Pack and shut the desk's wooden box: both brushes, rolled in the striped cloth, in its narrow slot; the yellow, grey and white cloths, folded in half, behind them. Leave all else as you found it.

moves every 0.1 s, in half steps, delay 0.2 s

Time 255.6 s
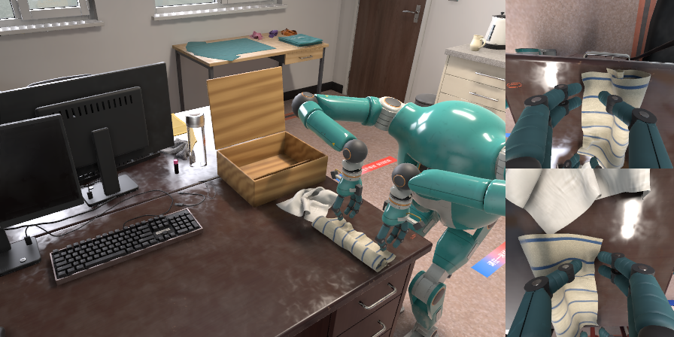C530 R579691505500600500584500555022t500481645i512519646m488519646e549624572 L604691467500600501417500444024t500521645i512480646m488481646e657618416

R496514499t500498501i500500501m500500501 L495514497t500500501i500500501m500500501
R500514498 L498516498t500495498i500504499m500504499
R500514500t500498501 L500516500t500502501i500499501m500499501e498500500
R500510500 L500512500
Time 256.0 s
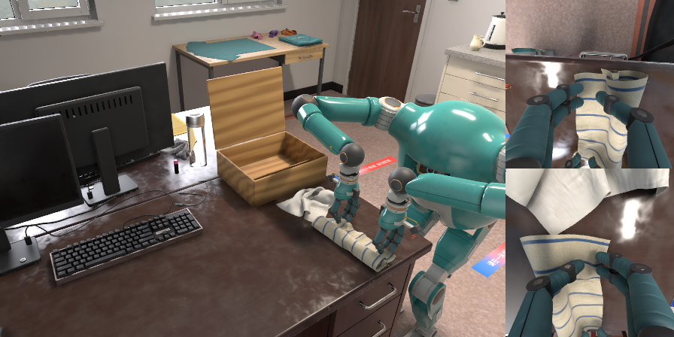C530 R577694504500600500584500555016t500483645i512516646m488517646e549626571 L602694466500600500417500444017t500517645i512483646m488484646e656619416

R500508500 L500508500i500498501
hold
Lm500499500
hold
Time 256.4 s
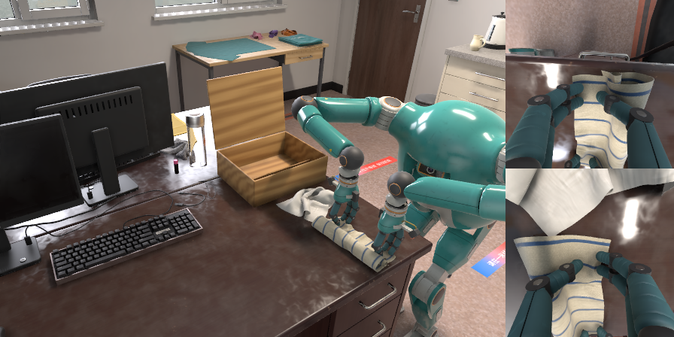C530 R577697504500600500584500555019t500481646i512517647m488517647e549627571 L602697466500600500417500444019t500518646i512483647m488483647e655620416

hold
R500502500
R500504500 L500504500
R500506500 L500506500
R500508500 L500506500
Ri500501500 L500506500
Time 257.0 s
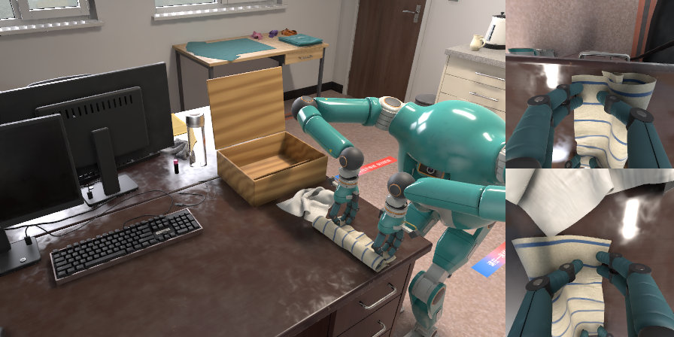C530 R577697504500600500584500555019t500481646i512517647m488517647e549627571 L602697466500600500417500444019t500519646i512483647m488483647e655620416

R500506500 L500508500
L500508500
Ri500501500m500501500
hold
R500508500
Ri500501500
Lm500499500
hold
Ri500501500 Lt500499499
L500506500t500499500i500499501
Rt500505500i500496500m500495500 Lt500495500i500504500m500504500
hold
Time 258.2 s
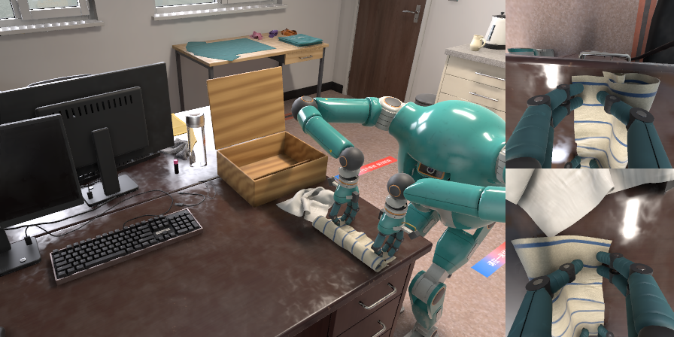C530 R577697503500600499584500555019t500482645i512518646m488518646e549627571 L602698466500600500417500444019t500518645i512483646m488483646e655621416

Lt500495500i500504500m500504500
Rt500504500i500496500m500496500 Lt500495500i500504500m500504500
Rt500504500i500496500m500496500 Lt500495500i500504500m500504500
R500506502t500504500i500496500m500496500 L500506498t500496500m500504500
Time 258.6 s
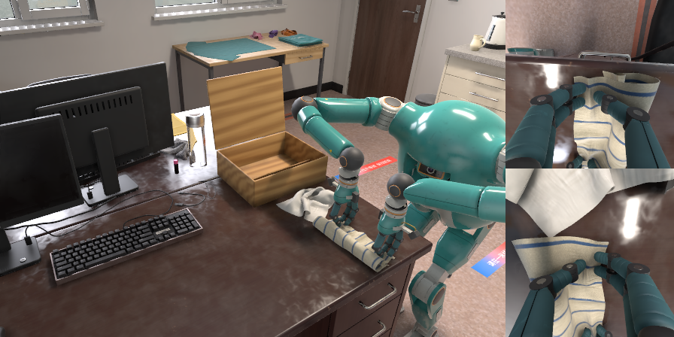C530 R577697503500600499584500555010t500486645i512514646m488513646e549627571 L602698466500600500417500444010t500513645i512487646m488487646e655621416

Rt500504500i500496500m500496500 Lt500496500i500504500m500504500
Rt500504500i500496500m500496500 Lt500496501i500503501m500504501
Rt500504500i500496500m500496500 Lt500496501i500503501m500504501
R498508500t500504500i500496500m500496500 L502508500t500496500i500504500m500504500
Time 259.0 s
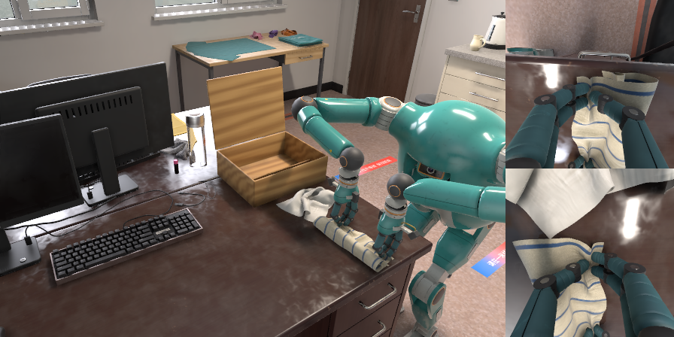C530 R577697503500600499584500555001t500491645i512510646m488508646e549627571 L602698466499600500417500444000t500508645i512491646m488491646e655621416

Rt500504500i500496500m500496500 L502508500t500494500i500505500m500506500
Rt500500501i500495500m500495500 Lt500499499i500505499m500506499
R500508502t500499500i500495500 L502508500i500506500m500502499
Ri500494500m500499500 Lt500491496i500506497m500507497
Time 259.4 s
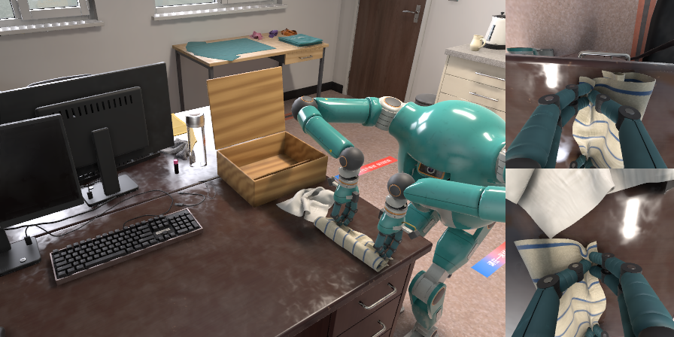C530 R577697503500600499584500555000t500493646i512507647m488506647e549627571 L602697466499600500417500444000t500506647i512493647m488493648e655620416

R498508500t500507497i500495498m500495498 L500506498t500480490i500513493m500514493
Rt500518491i500488493m500487493 Lt500470482i500520488m500522488
R498506500t500528484i500481489m500480489 Lt500469480i500523487m500524486
Rt500529481i500479487m500478487 L500506500m500524487
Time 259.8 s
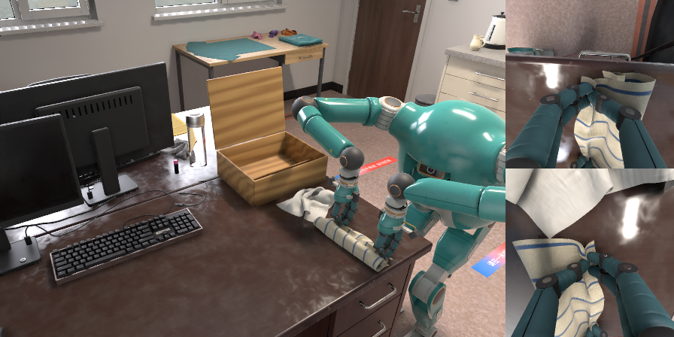C530 R577697503500600500584500555000t500492646i512504647m488504647e549627571 L602698466499600500417500444000t500505646i512495647m488494647e655620416

R500506500
R500506500t500526483
R500506500
L502508500
hold
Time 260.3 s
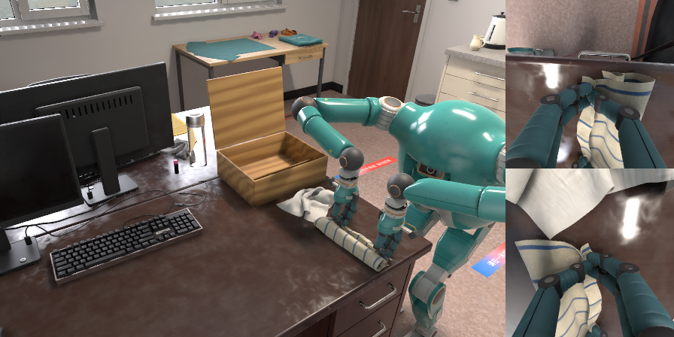C530 R577697503500600500584500555000t500496644i512504646m488502645e549627571 L602698466499600500417500444000t500504646i512496646m488495647e655621416

R500508500
L500506500
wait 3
R500500500 L500500500
R498492500500498500500 L500490500
R498480500 L500478498
R498470498 L498468498
R495462497t500521486i500489494 L493460495498502498500
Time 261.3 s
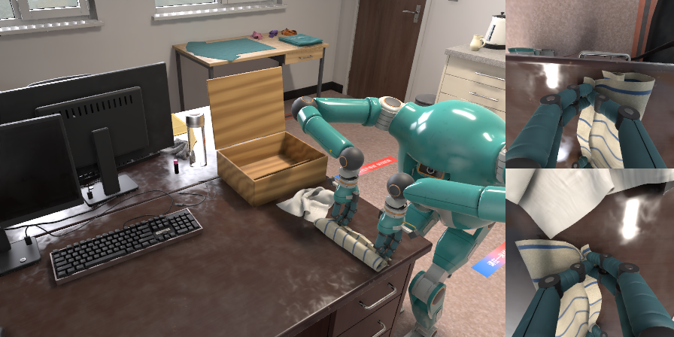C530 R577697503500600500583500555000t500498644i512503646m488502645e549627571 L602697466500600500417500444000t500504646i512496646m488495647e655620416

R490456494502500500500 L490454494
R490456494 L488454494
R490458492i500489493 L488456492
R483458489 L486458491
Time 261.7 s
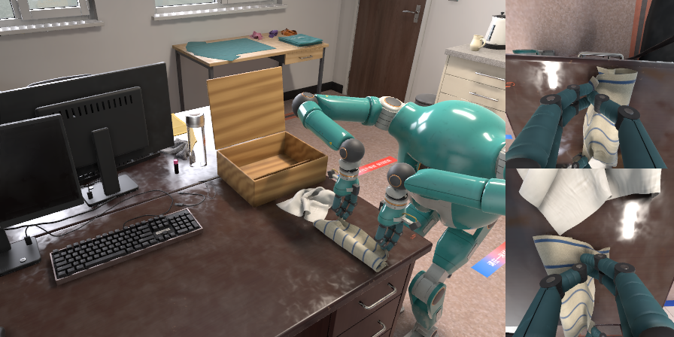C530 R575688503500600500583500555000t500500643i512495642m488502645e549623571 L601688465501600499416500445000t500504646i512496646m488495647e656616417

R481460488 L481460488
R476462485 L476462485
R474462483e506480490 L474462483
R473462481e506478492 L474462483
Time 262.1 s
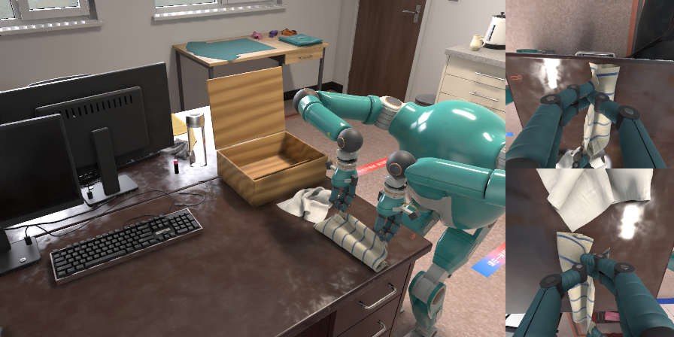C530 R572679501500600501583500555000t500500643i512495642m488502645e550620571 L597679463500600500416500445000t500504646i512496646m488495647e656613418

R473466481 L473464481e494484510
R473466480 L473468481
R473466481 L471468480
R474474483 L473472481
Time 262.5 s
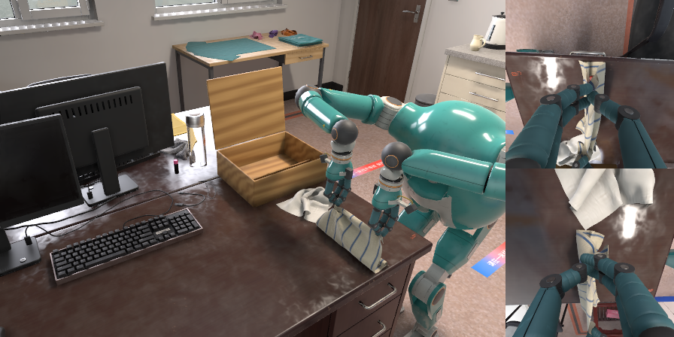C530 R566671497500600501583500556000t500500643i512495642m488502645e551616569 L592671459501600500416500445000t500504646i512496646m488495647e654610420

R476480485 L476478485
R483484488 L481484490
R488488492 L488490492
R493494495
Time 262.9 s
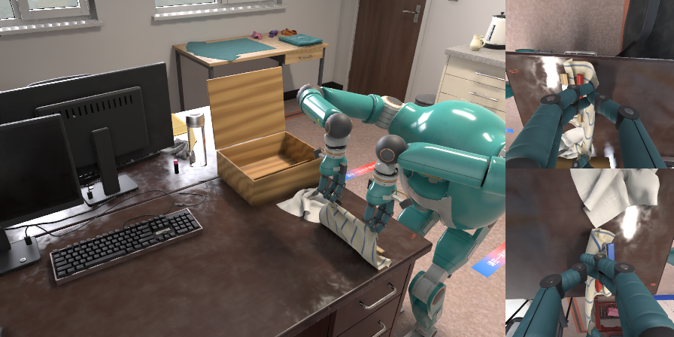C530 R561665493500600501583499556000t500500643i512495642m488502645e553614566 L586665455501600500416500445000t500504646i512496646m488495647e652608422

hold
L500500500
hold
hold
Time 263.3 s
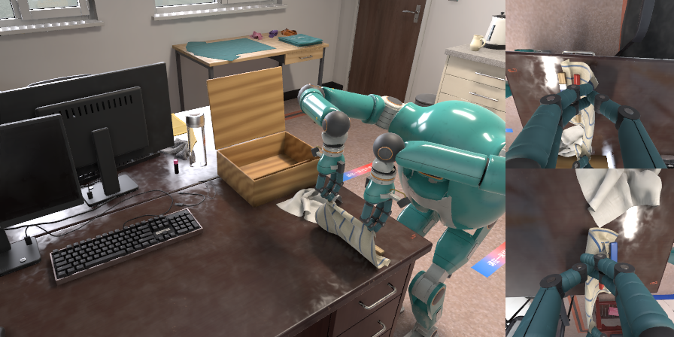C530 R559663492500600500583500556000t500501642i512495642m488502645e553613565 L584663454501600500416500445000t500504646i512496646m488495647e651608423

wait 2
R500496502 L500496500
R503492503498500502500 L502492502498500502500
R505486503497500503500 L505486503499500504500
R505482505497500503500 L505482505499500504500
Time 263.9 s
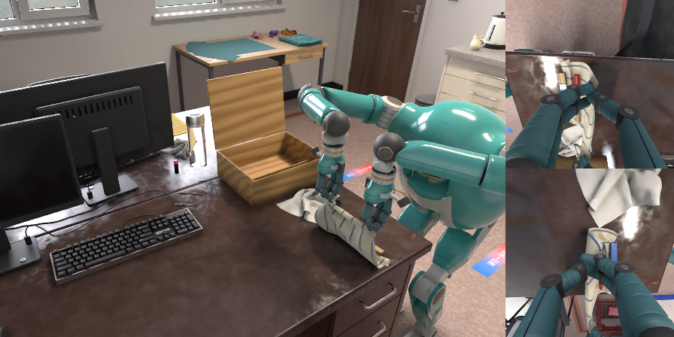C530 R559663492500600501583500556000t500501642i512495642m488502645e553613565 L584663454501600500416500445000t500504646i512496646m488495647e651608423

R506476507497500505500 L508476506497500505500
R508474506497500507500 L508472506495500505500
R508472506497500505500 L508472506495500505500
R508472506497500505500 L508474506497500505500
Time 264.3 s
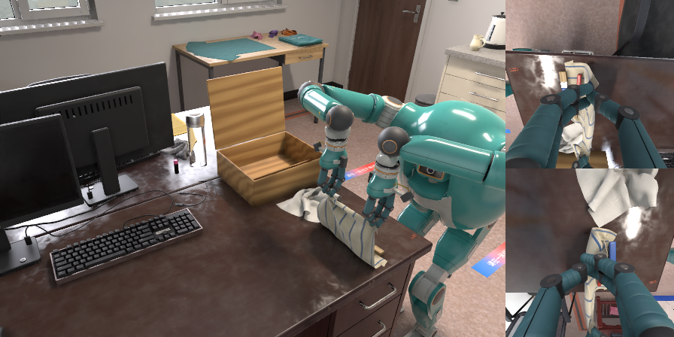C530 R560659493497600498583504556000t500501642i512495642m488502645e553611567 L585659455497600498417496445000t500504646i512496646m488495647e653606422

R508472506495500505500e505478513 L508472506497500505500
R508472506495500505500 L508472506497500505500
R508472506497500505500 L508472506497500505500
R505472505497500505500 L507472505497500505500
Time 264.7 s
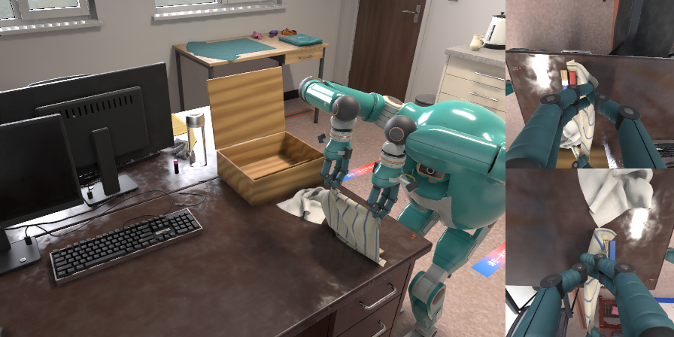C530 R562653494493600495583509555000t500501642i512495642m488502645e554607569 L587653457493600495417491445000t500504646i512496646m488495647e655603423

R505472505497500507500 L507472505497500505500
R507472505497500507500 L508472506495500505500
R507472505497500505500 L508472506495500505500
R508472506497500505500 L507472505497500505500e511482504
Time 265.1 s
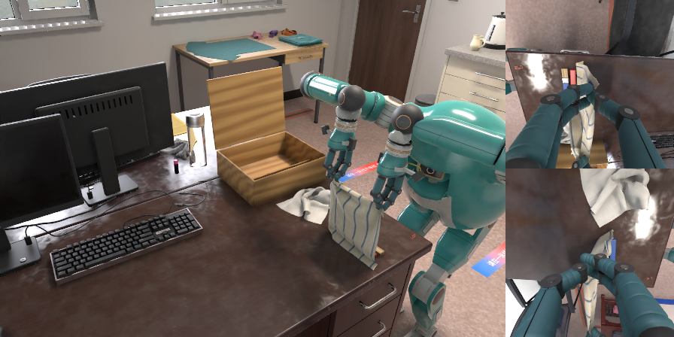C530 R563647496488599493582514555000t500501642i512495642m488502645e555604570 L588647458489599492417487445000t500504646i512496646m488495647e657600423

R508472506497500505500 L505472505497500505500e513482503
R507472505497500505500 L507474505497500505500e511484504
R505472503497500505500 L507472505497500505500
R505472503495500505500 L505472505497500505500
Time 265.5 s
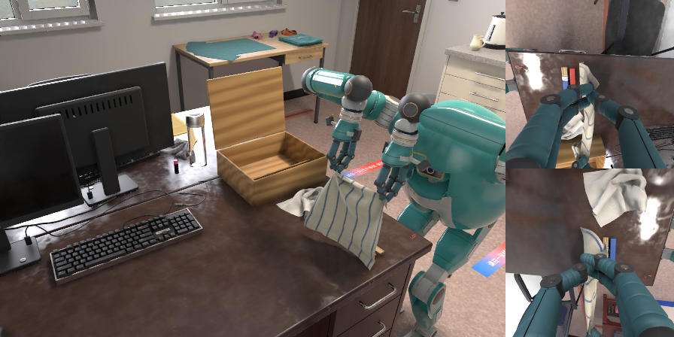C530 R565640497484598490581518555000t500501642i512495642m488502645e556601572 L590640459485598489418482446000t500504645i512496646m488495647e659596424

R505476505 L505476503497500505500
R505480505498500502500 L505480503
R502484502498500502500 L504484501498500502500
R502490500498500502500 L502488502
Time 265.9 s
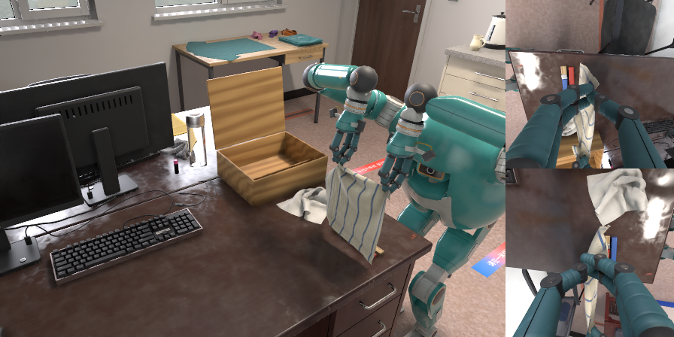C530 R566635498481597488581523555000t500501642i512495642m488502645e557598573 L591634460481597487419477446000t500504645i512496646m488495647e661593425

R502494500
hold
R500500500
hold
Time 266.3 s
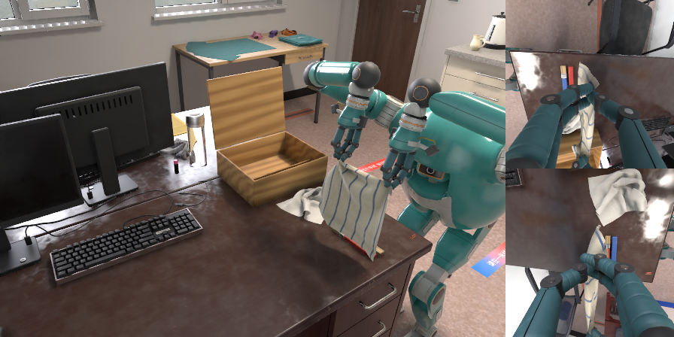C530 R566632498480597487580524554000t500501642i512495642m488502645e558597573 L592632460480597486419476447000t500504645i512496646m488495647e662592425

hold
hold
hold
hold
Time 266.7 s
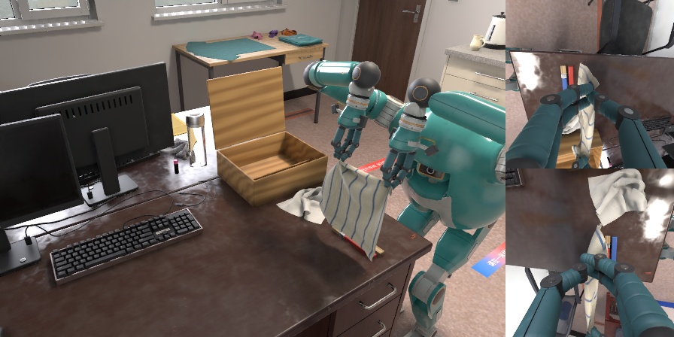C530 R566632498480597487580524554000t500501642i512495642m488502645e558597573 L591632460480597486419476447000t500504645i512496646m488495647e662592425

hold
hold
hold
hold
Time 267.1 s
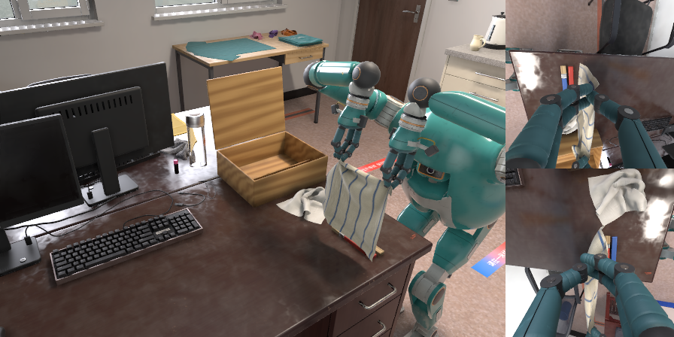C530 R566632498480597487580524554000t500501642i512495642m488502645e558597573 L591632460480597486419476447000t500504645i512496646m488495647e662592425

hold
R500504500 L500504500
R502508500 L502508502
R502514502502500498500 L504514501502500498500
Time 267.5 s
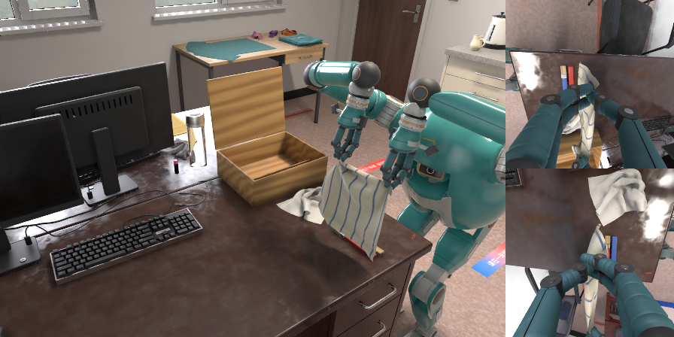C530 R566632498480597487580524554000t500501642i512495642m488502645e558597573 L591632460480597486419476447000t500504645i512496646m488495647e662592425

R505520503503500495500 L505518503503500495500
R507524503503500495500e498504500 L507524505503500495500
R509524504505500495500 L511526504503500495500
R512522506505502493500 L513524505505500495500
